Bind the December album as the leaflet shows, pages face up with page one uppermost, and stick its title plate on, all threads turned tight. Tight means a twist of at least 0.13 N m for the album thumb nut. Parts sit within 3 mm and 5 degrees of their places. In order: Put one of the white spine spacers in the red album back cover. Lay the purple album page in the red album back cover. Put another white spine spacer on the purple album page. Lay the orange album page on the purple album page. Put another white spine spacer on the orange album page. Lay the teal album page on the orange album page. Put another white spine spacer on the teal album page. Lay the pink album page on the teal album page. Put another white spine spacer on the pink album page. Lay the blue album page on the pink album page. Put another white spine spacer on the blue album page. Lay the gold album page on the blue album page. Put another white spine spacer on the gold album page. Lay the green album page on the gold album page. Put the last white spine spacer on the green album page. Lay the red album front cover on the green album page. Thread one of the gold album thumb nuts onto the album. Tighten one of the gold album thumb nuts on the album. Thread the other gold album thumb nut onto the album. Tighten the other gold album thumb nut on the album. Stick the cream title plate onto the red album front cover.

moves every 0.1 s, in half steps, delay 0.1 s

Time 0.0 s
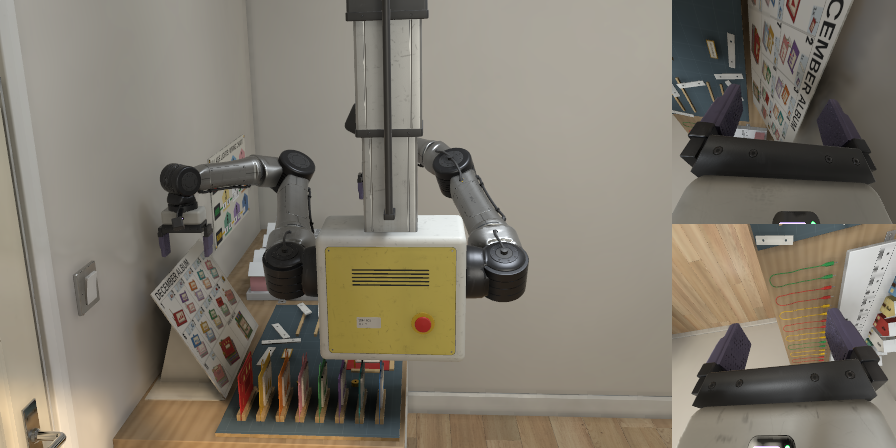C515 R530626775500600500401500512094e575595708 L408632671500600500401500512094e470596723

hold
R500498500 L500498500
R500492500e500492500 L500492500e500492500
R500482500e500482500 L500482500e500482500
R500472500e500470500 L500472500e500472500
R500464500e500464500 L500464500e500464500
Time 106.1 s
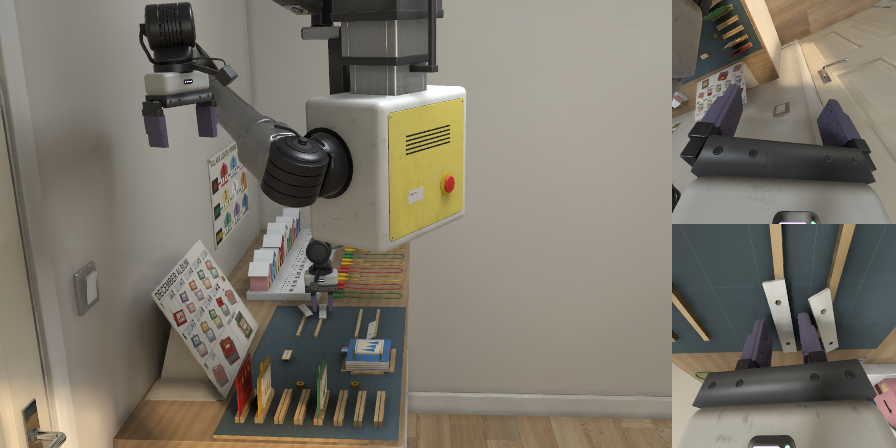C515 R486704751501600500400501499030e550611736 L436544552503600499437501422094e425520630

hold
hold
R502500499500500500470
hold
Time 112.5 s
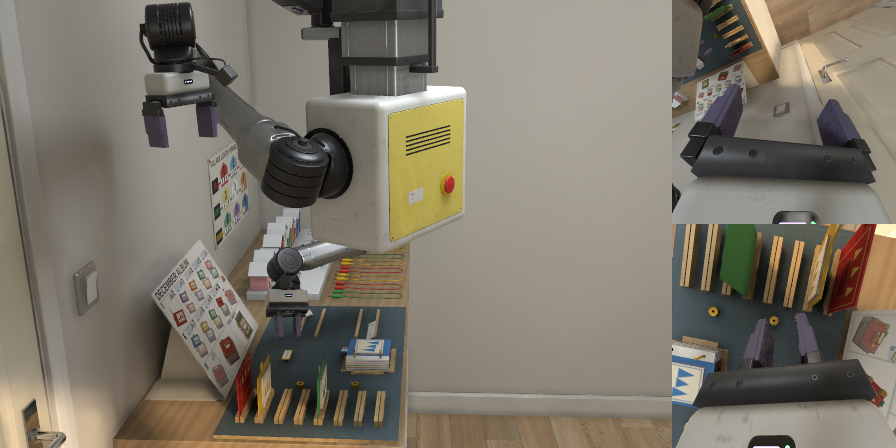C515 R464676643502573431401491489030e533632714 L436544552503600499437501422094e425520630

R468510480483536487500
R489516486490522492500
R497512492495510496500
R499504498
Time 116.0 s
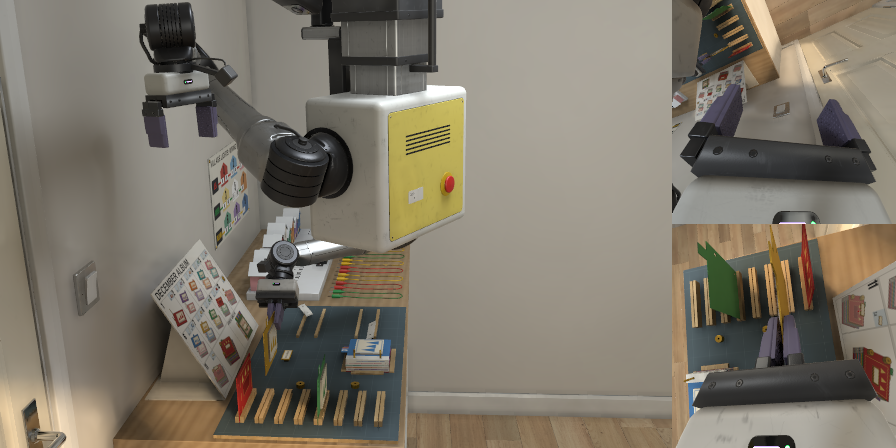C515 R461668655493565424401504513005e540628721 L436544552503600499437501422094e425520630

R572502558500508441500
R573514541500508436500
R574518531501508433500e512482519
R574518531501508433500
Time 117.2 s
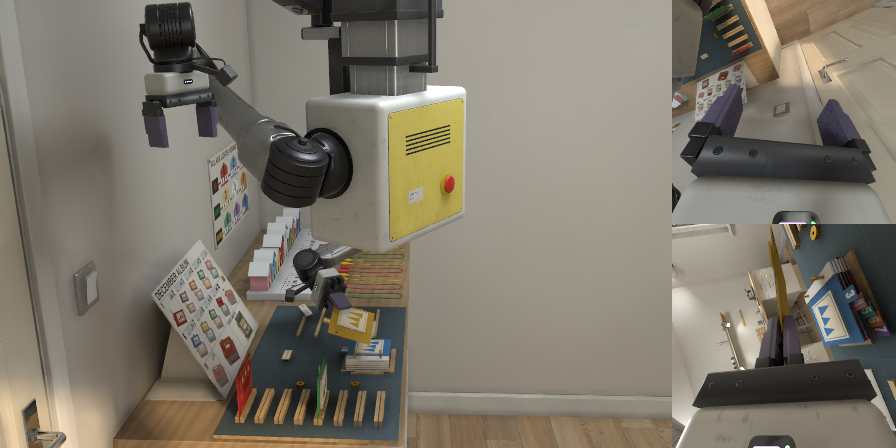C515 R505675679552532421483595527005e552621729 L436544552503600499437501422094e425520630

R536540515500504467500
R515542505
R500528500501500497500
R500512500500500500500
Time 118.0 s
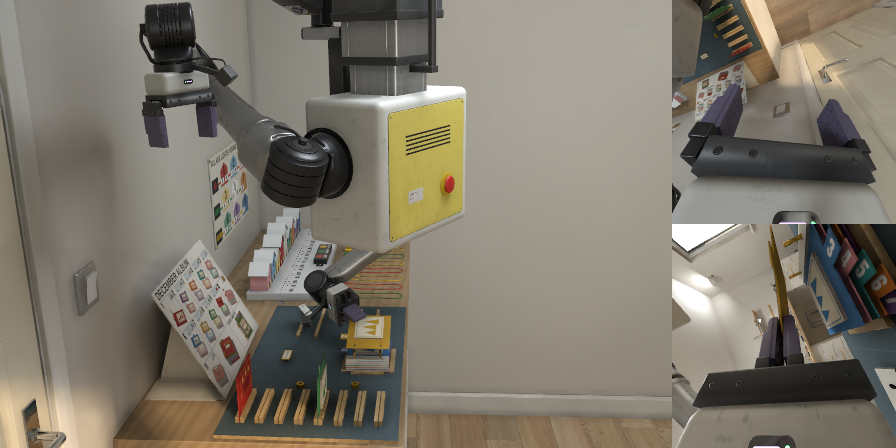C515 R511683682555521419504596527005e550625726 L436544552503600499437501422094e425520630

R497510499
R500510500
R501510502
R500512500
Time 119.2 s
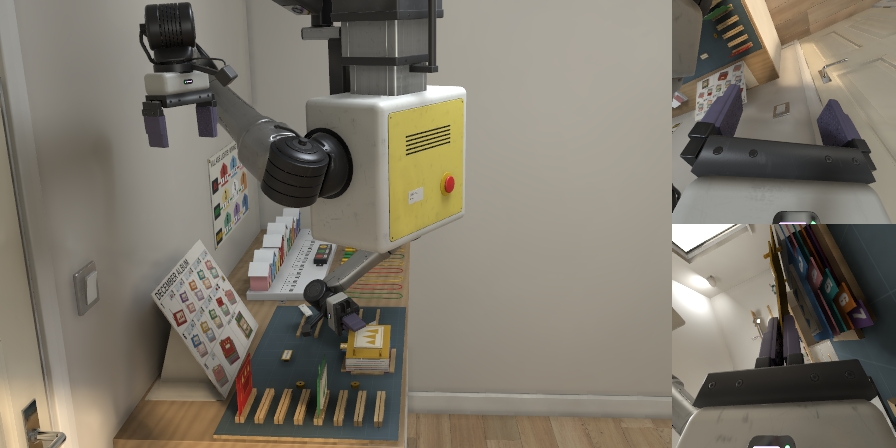C515 R511690682555521419503596527005e548627723 L436544552503600499437501422094e425520630

hold
hold
R499500503500500500519
R497498521
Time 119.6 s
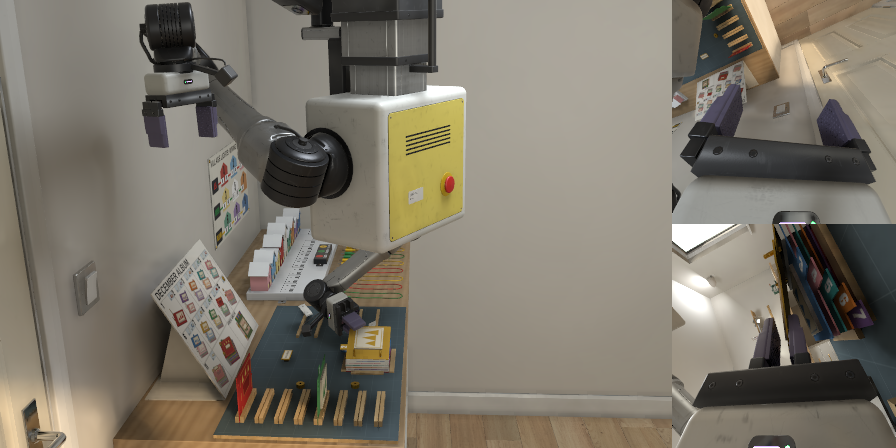C515 R511690682555521419504596527014e548627723 L436544552503600499437501422094e425520630

R494498544
R492496559
R489498561500496504500e472480515
R478498566502482518500e451470519
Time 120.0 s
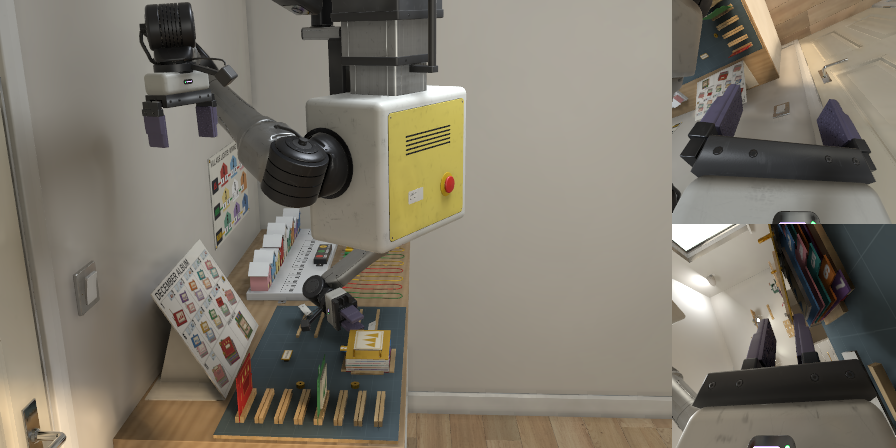C515 R509689693555522419502596527034e544625725 L436544551503600499437501422094e425520630

R464500575506468532504e441468516
R457500582507460541500e441470511
R455502585507456545500
R451502588507454545500
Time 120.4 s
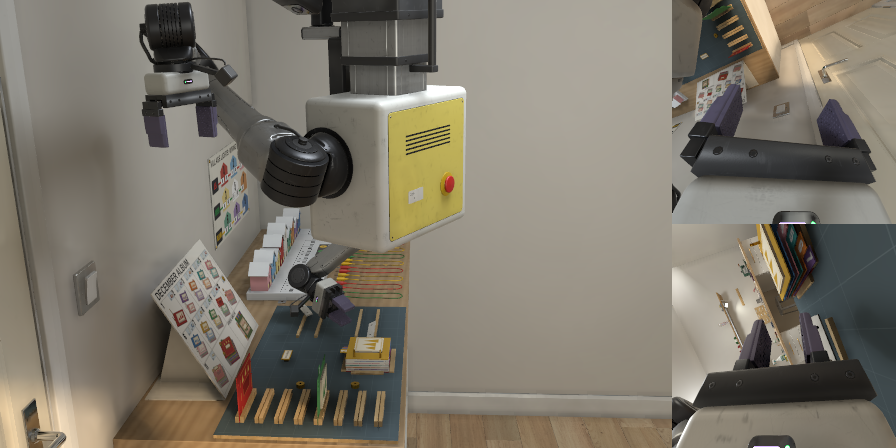C515 R501689709566541436470591528038e533619727 L436544551503600499437501422094e425520630

R449502589508454547500
R448502587508454547500
R449502589508454547500
R447500588508452547500
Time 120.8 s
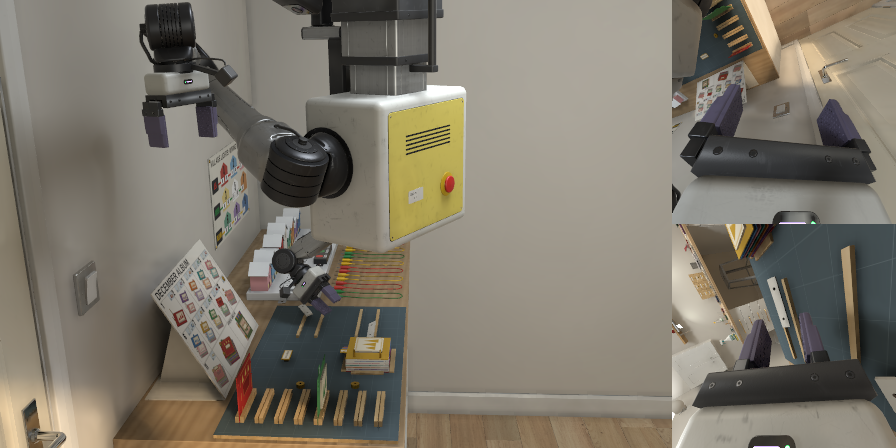C515 R491690727565565461435574516038e525612729 L436544552503600499437501422094e425520630

R446500586508454547500e482466516
R444500587507454548500e486468516
R443502586507454548500e494474513
R449508577507456545500e502484511
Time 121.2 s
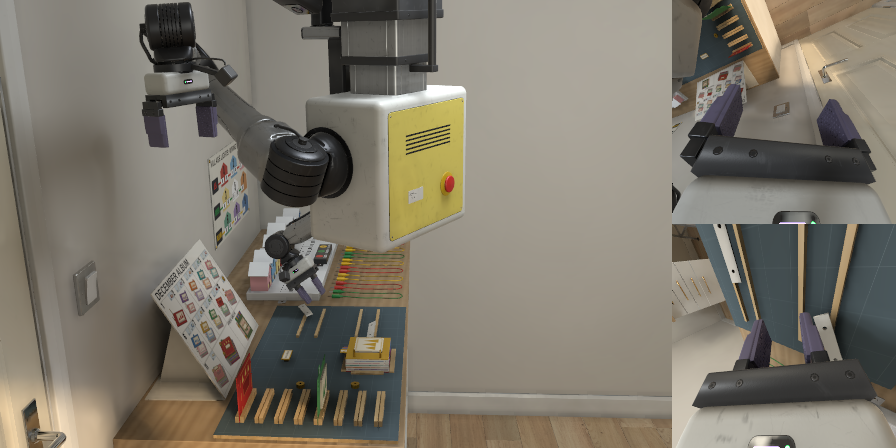C515 R479690745548586484412548493038e523606732 L436544552503600499437501422094e425520630

R457518563508460542500e508492509
R472526539507468533500
R489530516504478521500
R498522501500490512500
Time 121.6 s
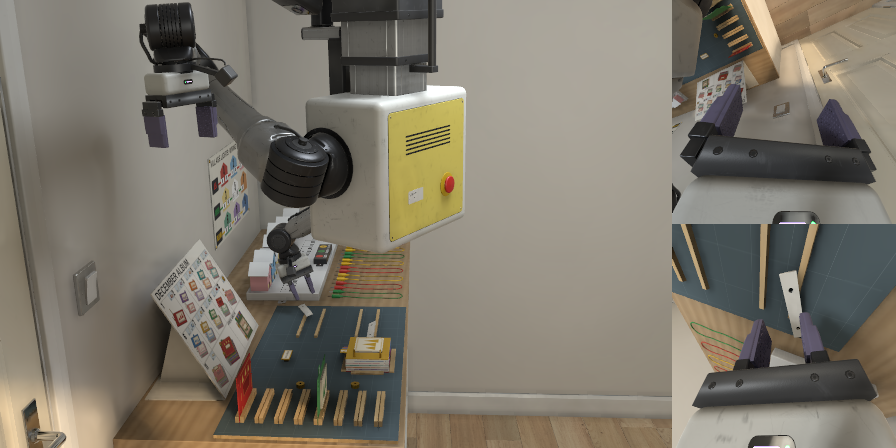C515 R473694755529595497408528473038e524606733 L436544552503600499437501422094e425520630

hold
R500500500501500502500
hold
hold
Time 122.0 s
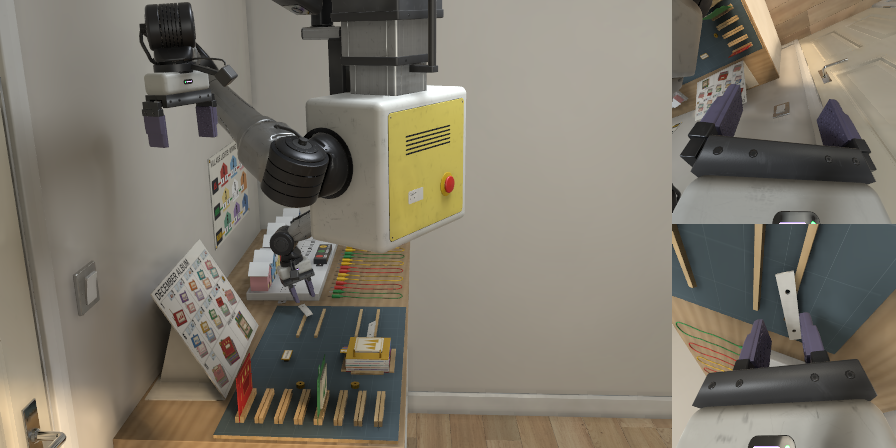C515 R473695754527596497407525472038e525606733 L436544552503600499437501422094e425520630

R496522505500500500487
R494542509498500501500
R496548505
R502536503
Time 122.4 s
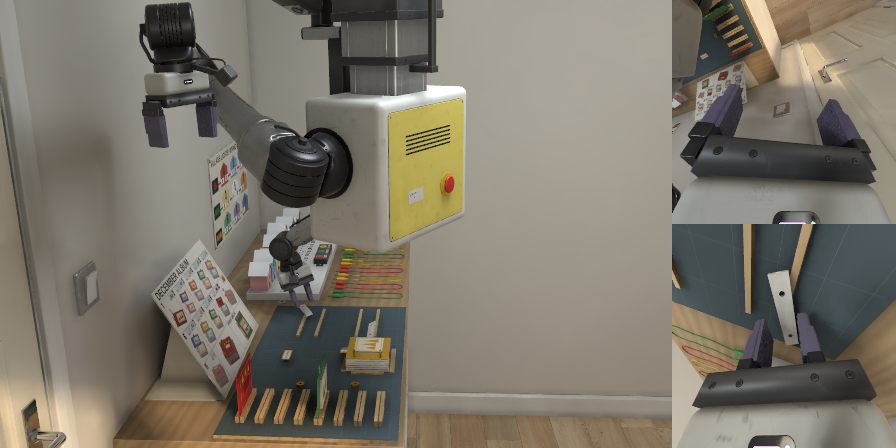C515 R472702755527596496407525472025e520610729 L436544551503600499437501422094e425520630

R502522503
R500510500
hold
R501500502
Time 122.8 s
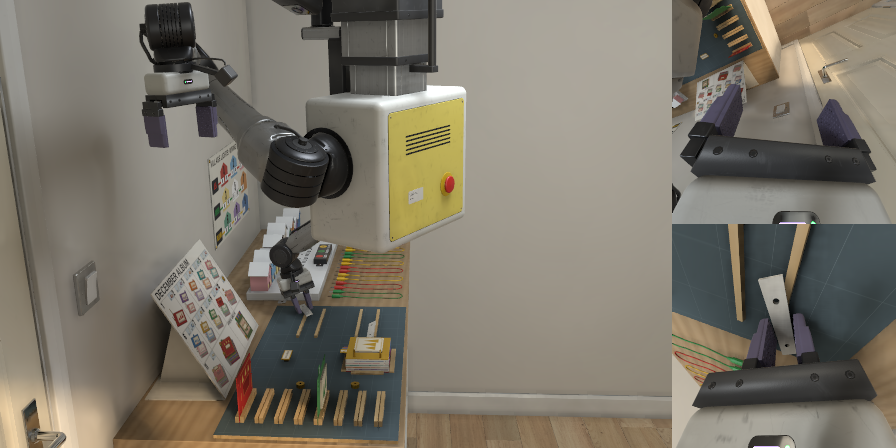C515 R472704756527596496407525472025e518612726 L436544551503600499437501422094e425520630

hold
R500500500500500500475
hold
hold
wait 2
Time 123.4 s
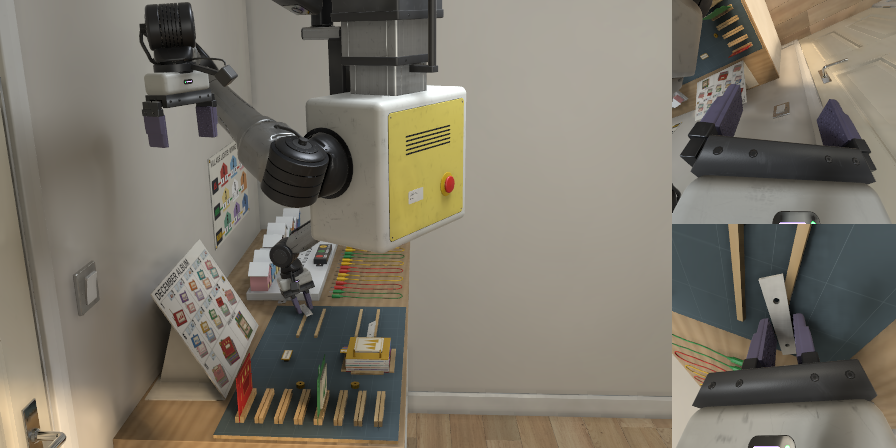C515 R472705756527596496407525472021e519612726 L436544552503600499437501422094e425520630

hold
hold
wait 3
R508484476499492503500
R516470447498482504500
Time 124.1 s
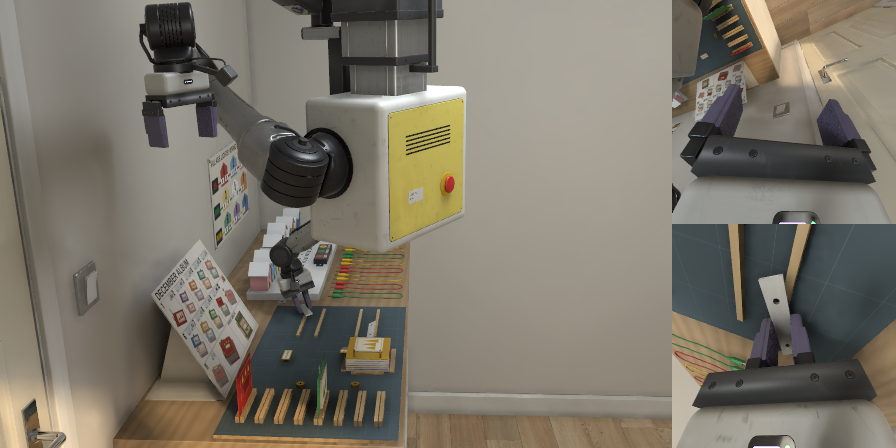C515 R472704755527596496407525472019e521612728 L436544551503600499437501422094e425520630

R534468419497472507500
R542476398495464508500e581472541
R551482383494460509500
R552484380494460509500
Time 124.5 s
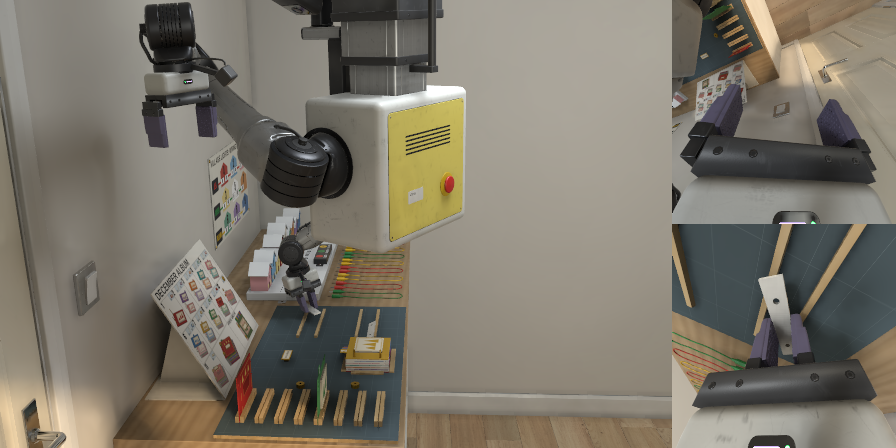C515 R479698738522598501415520452019e538606737 L436544551503600499437501422094e425520630

R552484380494458509500
R551484378494458509500
R552482380495458508500e531500504
R552484380495460508500e522504501
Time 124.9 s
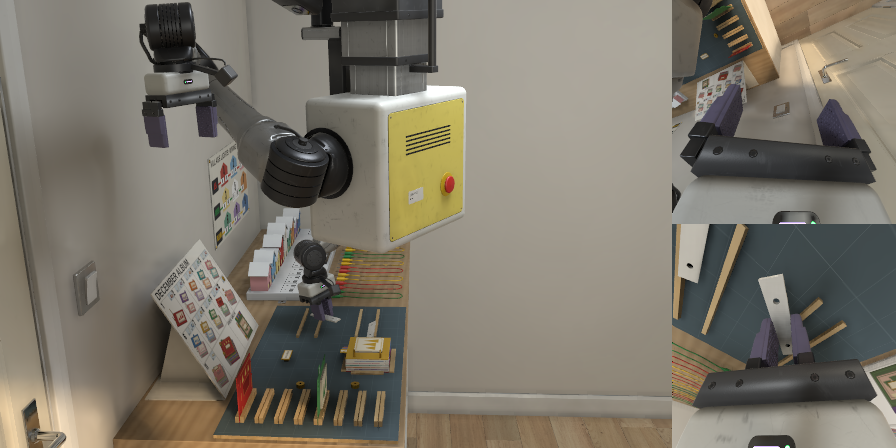C515 R490695714515599502431512428019e547606739 L436544552503600499437501422094e425520630

R552484380494458509500e516510495
R554484379494458509500e511518491
R552482380495458508500
R550482381495460508500
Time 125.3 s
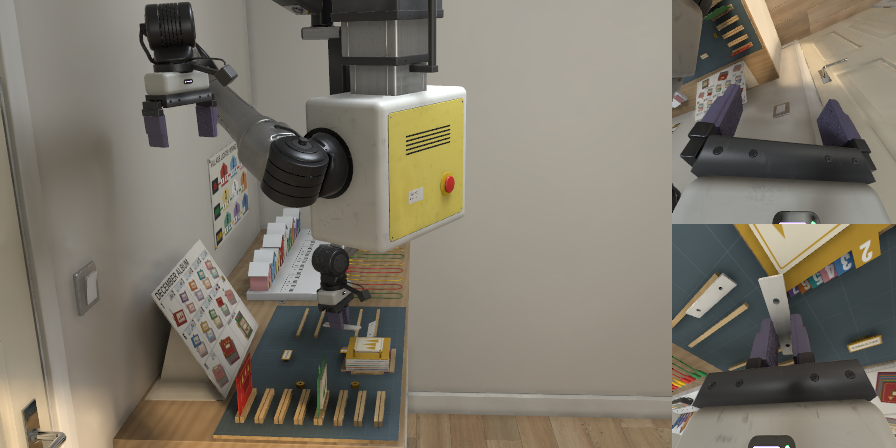C515 R500691689508600503455506411019e549609737 L436544552503600499437501422094e425520630

R548488385494460509500
R547496390494462509500e484540470
R535504414497470507500
R522508441498480504500
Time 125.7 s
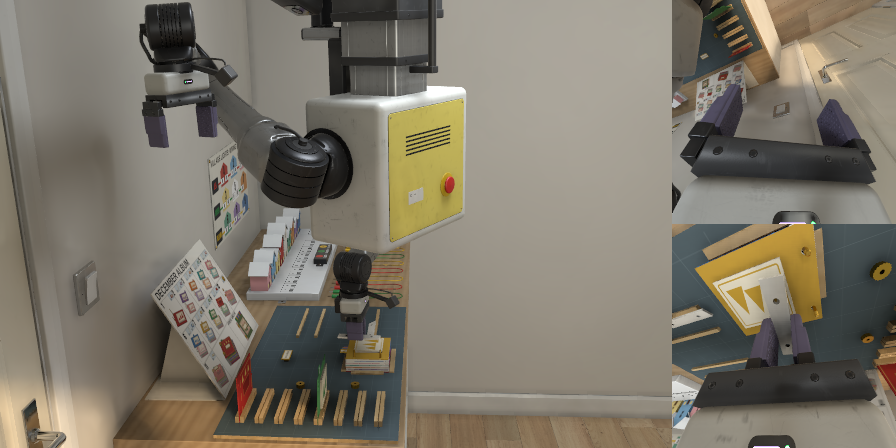C515 R510689665501600501481501402019e547617732 L436544552503600499437501422094e425520630

R512508471498490501500
hold
hold
hold
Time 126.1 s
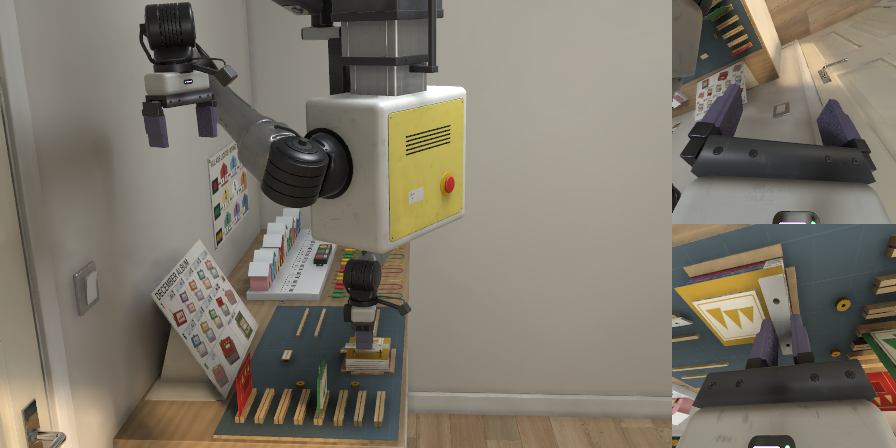C515 R512690660500600500488500401019e546619730 L436544552503600499437501422094e425520630

R500504500499500503500
R498508501
R501510502
R500510500
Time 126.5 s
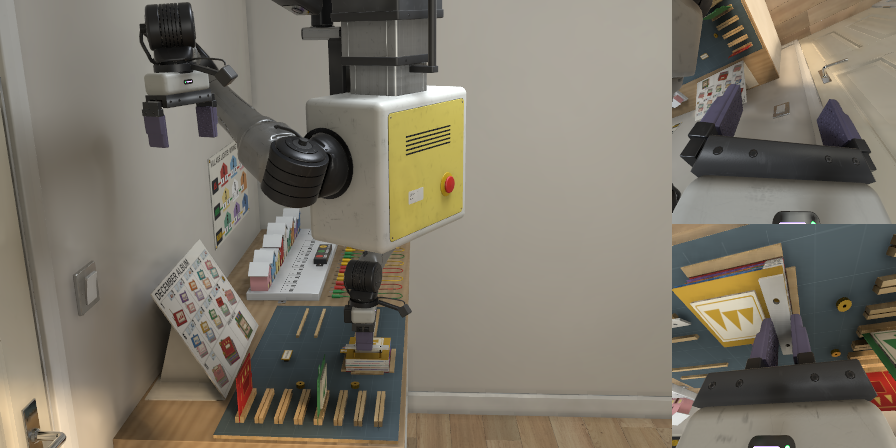C515 R512692660499600500488500401019e547619730 L436544552503600499437501422094e425520630

R500510500
R500512500
R498522501501500502500
R500530500
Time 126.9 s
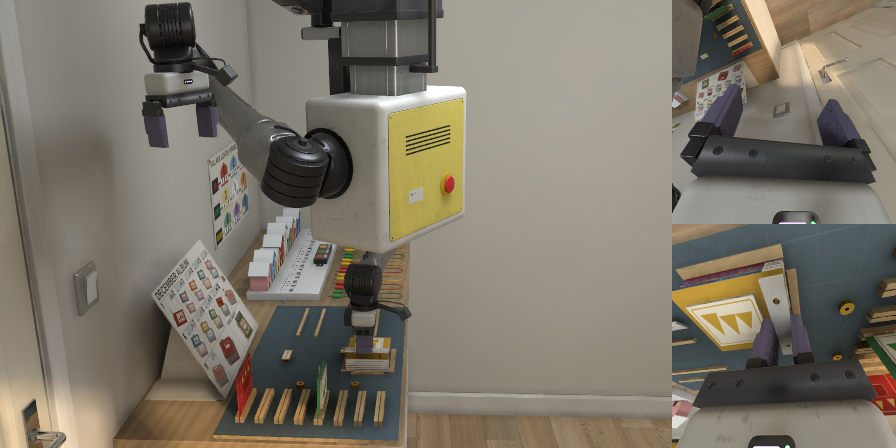C515 R512695660499600500488500401019e547621729 L436544552503600499437501422094e425520630

R502522499
hold
hold
hold
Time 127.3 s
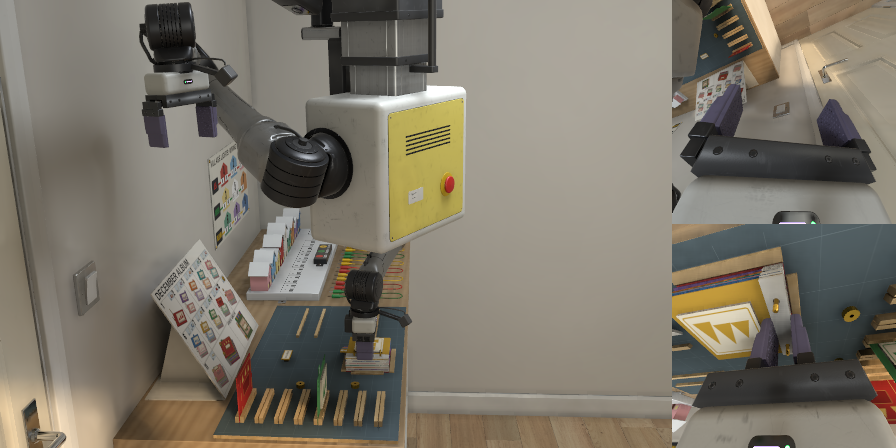C515 R512697660499600500488500401019e548622728 L436544552503600499437501422094e425520630

R500500500500500500510
R498500501500500500506
hold
R500500500
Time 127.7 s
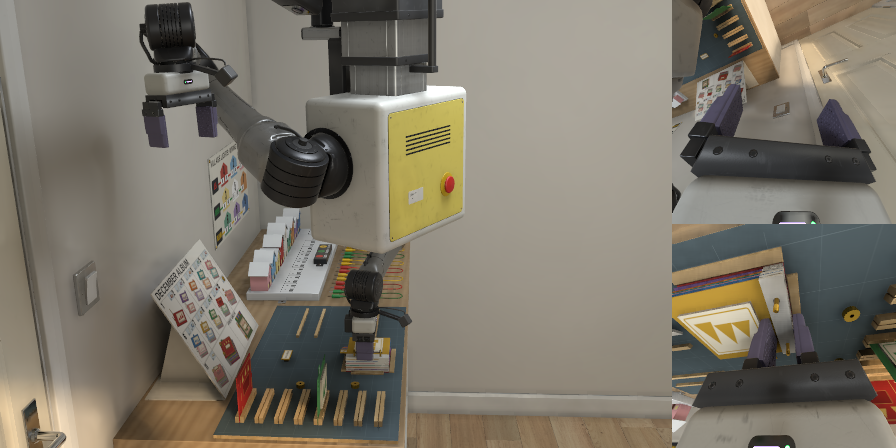C515 R512698660499600500488500401027e547622728 L436544552503600499437501422094e425520630

hold
hold
R500498500
R499474498499502498500
R494448494495508496505e494482513
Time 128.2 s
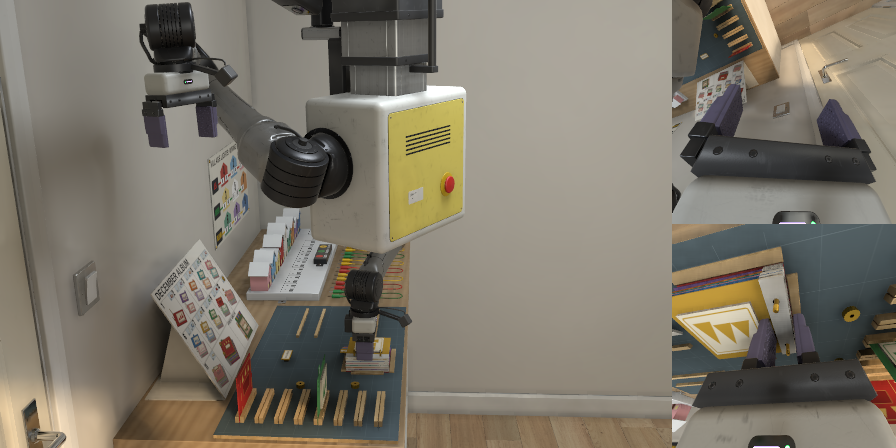C515 R512697660499600500488500401025e548621728 L436544552503600499437501422094e425520630

R485444484486526490500e490484511
R477460474478542483500e492496503
R471474466472552478500e495506496
R470478464471556476500e498510494
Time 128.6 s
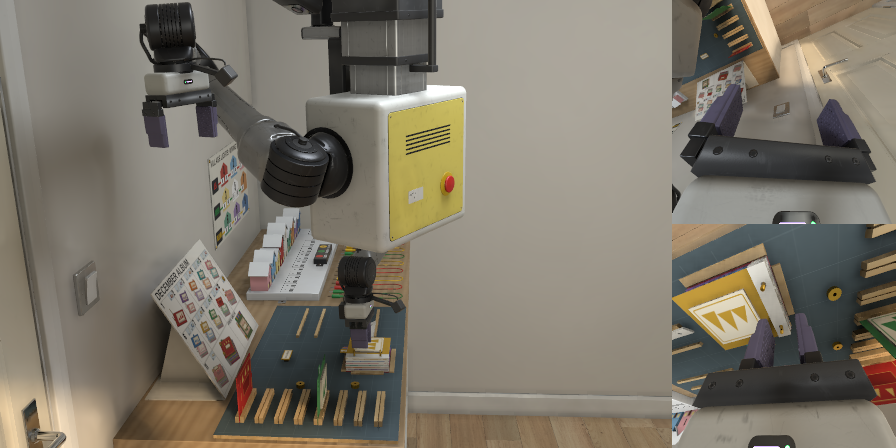C515 R509687656506599488467491406030e546620729 L436544552503600499437501422094e425520630

R469478465472556478500e502510492
R467480466472554478500
R467478466470554479500
R467478466470554479500
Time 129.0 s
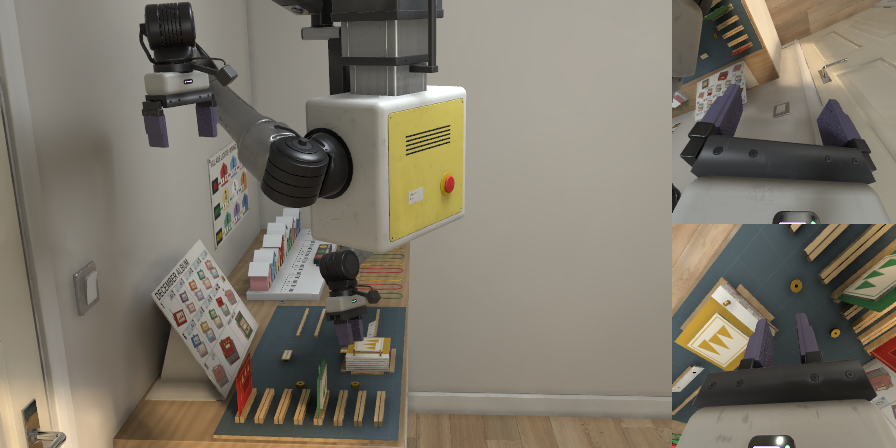C515 R502683649513593464431483430030e547622727 L436544552503600499437501422094e425520630

R467478466470554479500
R465478467471554476500
R464478466471554476500
R465480467472554478500
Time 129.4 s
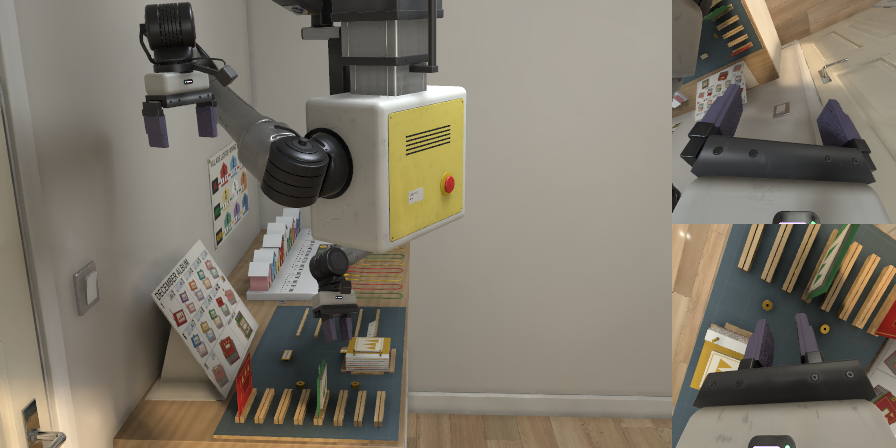C515 R495678642509581441407485465030e550626724 L436544552503600499437501422094e425520630

R474492469473554479500e524520482
R478504473474550481500
R488512481479540485500
R494512487485526491500
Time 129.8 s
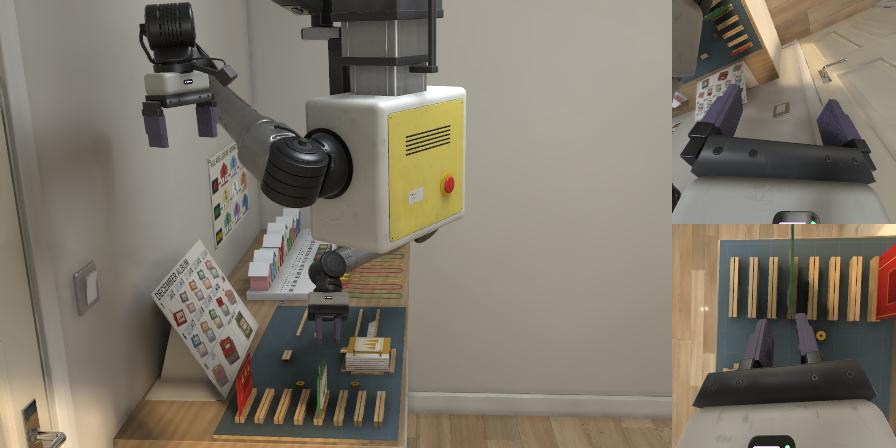C515 R490677636495567426400497503030e555630720 L436544552503600499437501422094e425520630

R498508494492512495500
R499504498499504498500
hold
hold
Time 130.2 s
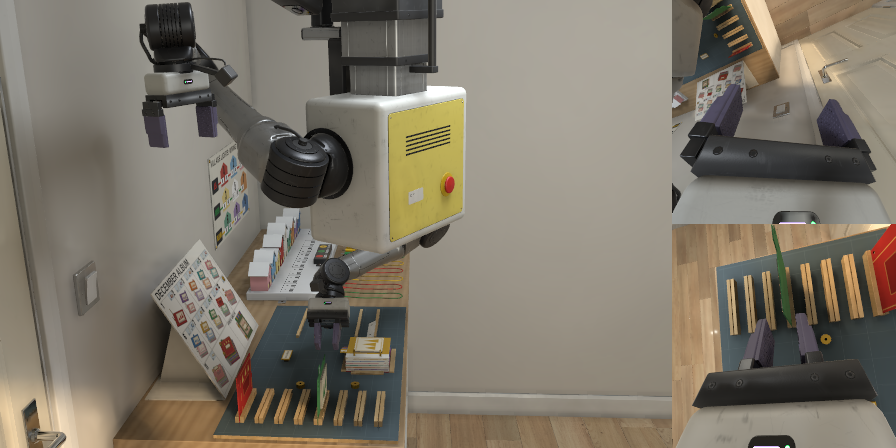C515 R489678635491564424401500512030e557631719 L436544552503600499437501422094e425520630

R500510486
R498524471500500500492
R497534457
R496536455
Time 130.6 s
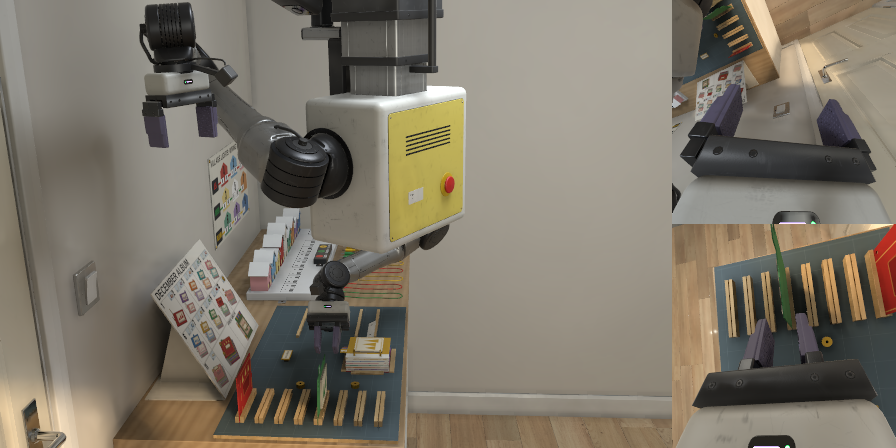C515 R489682631491564424401500512030e555634715 L436544552503600499437501422094e425520630

R495532463
R495524473
R499512487
R500504496
